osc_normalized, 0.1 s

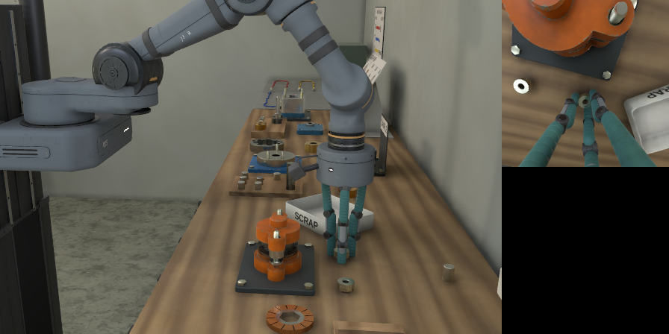R 624 -110 865, 1 0 -100, -85 53 -1, 26. Base. Camera 549 -1053 1295, -9 96 -28, 100 10 0

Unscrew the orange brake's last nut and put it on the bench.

[0.000, 0.000, 0.000, 0.000, 0.000, 0.000, 0.39, 0.000, 0.000, 0.000]
